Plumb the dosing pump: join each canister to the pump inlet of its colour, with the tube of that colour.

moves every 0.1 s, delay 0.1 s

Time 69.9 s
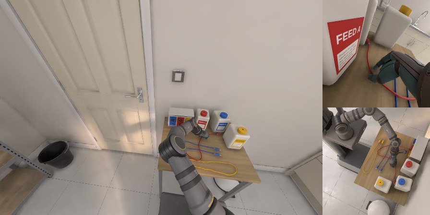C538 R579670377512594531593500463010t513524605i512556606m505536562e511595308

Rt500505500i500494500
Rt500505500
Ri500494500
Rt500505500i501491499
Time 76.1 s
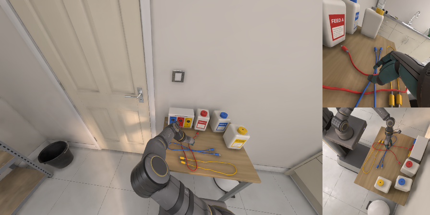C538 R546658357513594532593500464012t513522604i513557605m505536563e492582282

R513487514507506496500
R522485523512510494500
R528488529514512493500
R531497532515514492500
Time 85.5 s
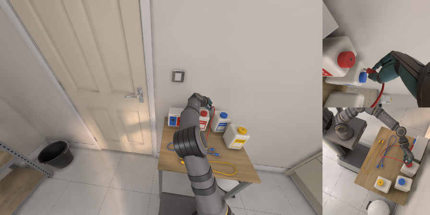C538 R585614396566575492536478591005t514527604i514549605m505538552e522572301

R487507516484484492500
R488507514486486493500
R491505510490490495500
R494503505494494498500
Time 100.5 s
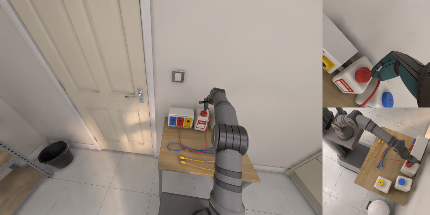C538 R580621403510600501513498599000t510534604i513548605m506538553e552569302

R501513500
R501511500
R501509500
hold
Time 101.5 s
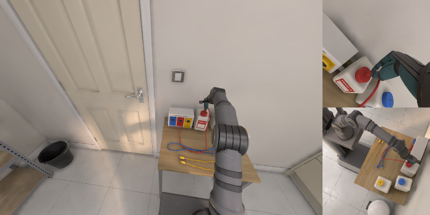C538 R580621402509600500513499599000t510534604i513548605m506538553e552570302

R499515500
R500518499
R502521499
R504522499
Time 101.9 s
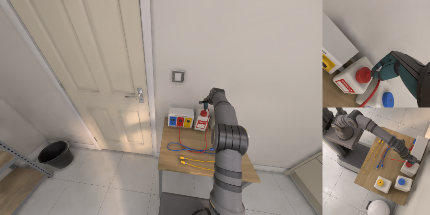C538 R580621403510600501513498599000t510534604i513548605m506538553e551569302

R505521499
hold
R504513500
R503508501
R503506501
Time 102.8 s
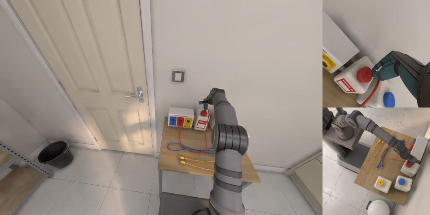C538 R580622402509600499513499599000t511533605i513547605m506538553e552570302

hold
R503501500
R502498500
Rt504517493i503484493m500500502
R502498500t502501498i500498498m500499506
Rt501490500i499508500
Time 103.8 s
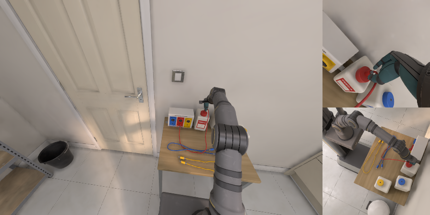C538 R580621402509600499513500599012t513522604i513557605m505536561e552570302

Rt500499500i500501500
R500496500
R500492500
R499486500
R499482500
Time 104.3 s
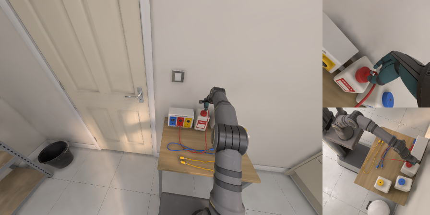C538 R580621402509600499513500599014t513521604i513558605m506536563e552570302

R498479500
R499479500
R499485500
hold
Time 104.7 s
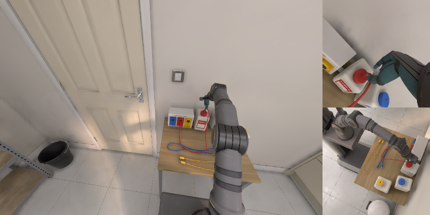C538 R579615402509600499513500599014t513521604i513558605m506536563e551570302

hold
R501499500
hold
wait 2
B500499500
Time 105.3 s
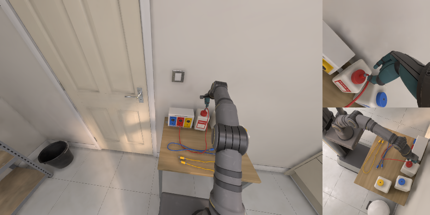C538 R579613402509600499513500599014t513521604i513558605m506536563e552570302

B501492500
B503478501
B505461501
B507449501
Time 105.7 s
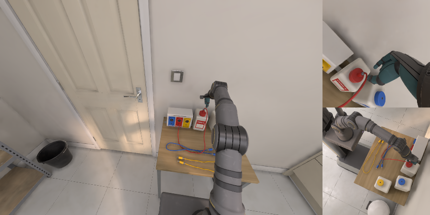C539 R584619398510600499513500599014t513521604i513558605m506536563e556576297

B508442501
B508441502
B507445501
B506454501
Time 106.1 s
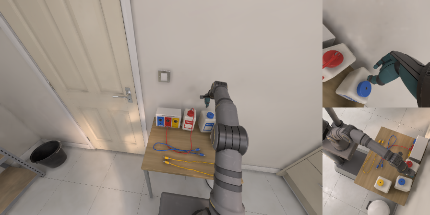C538 R582612402509600499513500599014t513521604i513558605m506536563e551569301

B504468501
B502485501
hold
hold
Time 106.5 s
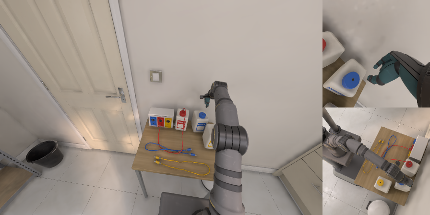C538 R576615406509600499512500599014t513521604i513558605m506536563e549572305

hold
hold
hold
hold
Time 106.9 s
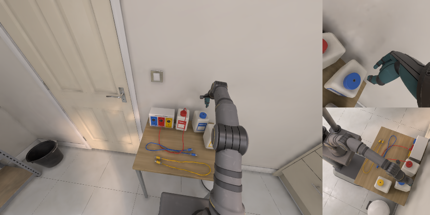C538 R578618402509600499512500599014t513521604i513558605m506536563e551575301

R489497498500500498500i500499500
R477494495499501496500t500505499i500496499m500500499
R461492489498502492500t500501500i500499500m499500500
R451493483498503490500t500507499i500495499m500500499
R446498475498503487500t500498501i500501501m500500501
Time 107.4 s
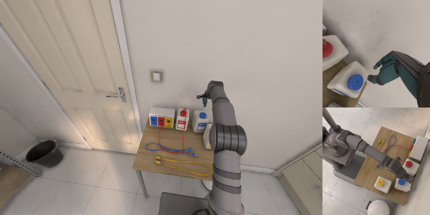C538 R572617400513599498513501599011t513523604i513556604m506536562e547573299

R444505468497503486500
R448514460497503485500
R453521455497503485500t500498500i500501500
R463529451497503486500
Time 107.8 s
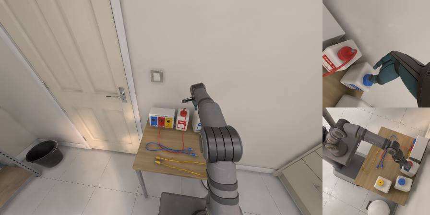C538 R555618391527596495516501599012t513522605i513557605m506536563e535565289

R470535450497503487500
R480541449496504487500
R487544449497503487500m500500499
R494547450497503488500
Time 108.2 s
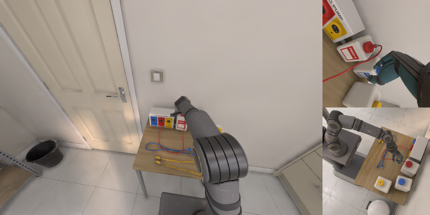C538 R545628375541591491520501598013t513521605i513557605m506536563e529561278

R500549452497503489500
R505550454497503490500
R509549457498503491500
R512546462498502492500
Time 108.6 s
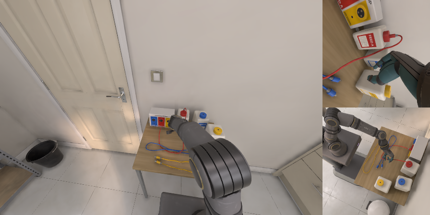C538 R544643359553584487523501597013t513521604i513557605m506536562e526560274

R514542467498502493500
R514536473498502494500
R513530478499501495500
R511523484
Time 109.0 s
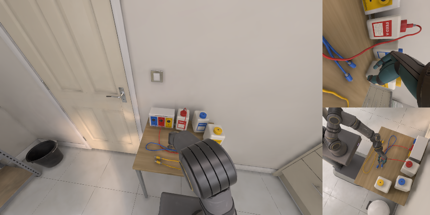C538 R548657348560579484525500597013t513521604i513557605m506536562e521562275

R508518488499500498500
R505511493
R503506497500501499500
hold
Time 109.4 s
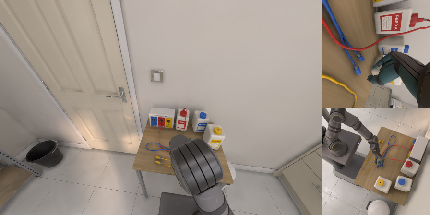C538 R551664343562577483525500597013t513521604i513557605m506536562e517564277

R501500500
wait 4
R501500501
hold
hold
hold
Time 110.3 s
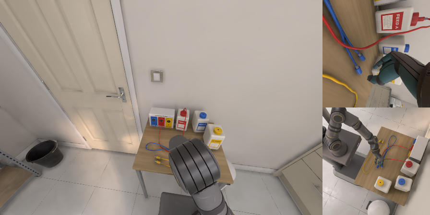C538 R551664343562576483526500597013t513521604i513557605m506536562e516564277

R500507500499497500500
R499514499499495501500
R499521499499494501500
R499523499500495501500
R500523499
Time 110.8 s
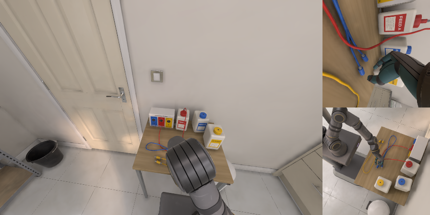C538 R551668343563577485522501597013t513521604i513557605m506536562e514566278

R501520499
R501516500
R502512500
R501508500
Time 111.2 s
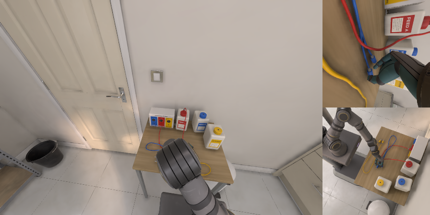C538 R551675342563577487520500598013t513521604i513557605m506536562e509570281

R501504500
hold
Rt501503500i500498500
Rt500505500i500496500
hold
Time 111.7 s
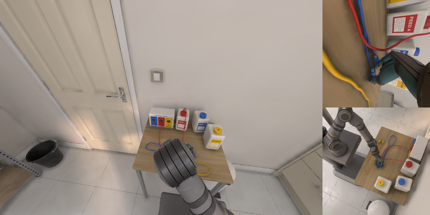C538 R551676342563577487520500598013t512521604i513557605m506536562e508572282

Rt501505500i501495500
Rt501505500i501494500
Ri501494500
Rt501505500i501493500
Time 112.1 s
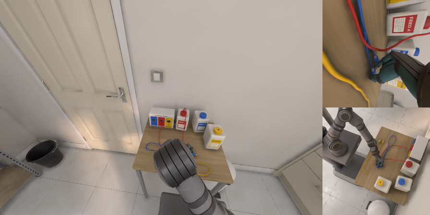C538 R551676343563577487520500598007t512526605i512556606m506536562e508572282

Rt500505500i501491499
Rt500501500i501490499
Rt501508497i502487496
Rt502517493i504479491m500500498
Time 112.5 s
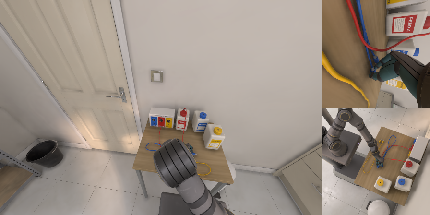C538 R550676343563577488520500598003t512529605i512554607m506536562e508572282

R502502499499500500500t503525489i505473487m500500497
R501502499t503523489
R501503499t503523490i505473488m500500497
R501504499m500500497
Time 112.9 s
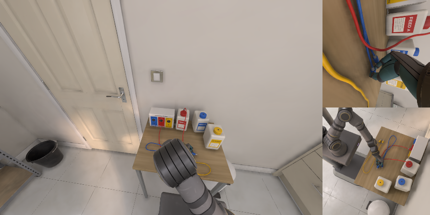C538 R551676343563577487520500598001t513531604i513552606m506536560e507572282

hold
R501502499
Rm500500497
hold
hold
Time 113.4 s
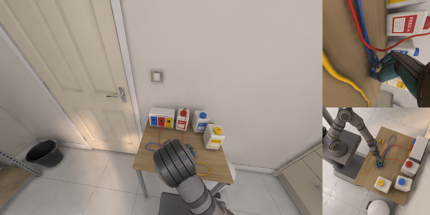C538 R551676343563576488519500598001t513531604i513552606m506537556e507572282

hold
Rm500501498
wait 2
R501499499
R501495499
R500489500
R500484500t503520492i505476490
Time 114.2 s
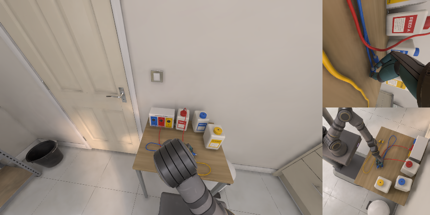C538 R551676342563577487519500598002t513531604i513552606m506538553e508572282

R498481501t502513495i503483494
R497479502t501510496i502486495
R496475506501500503500
R497469511502501506500
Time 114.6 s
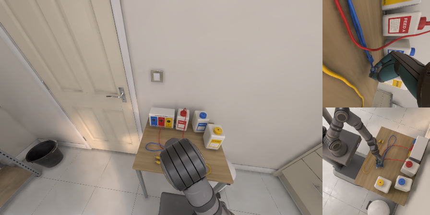C538 R550670343563577487519501598002t513530604i513552606m506538553e512567279

R498459517503501511500t501512496i502487496
R499450523504502514500
R500443528505502517500
R500440532506502520500
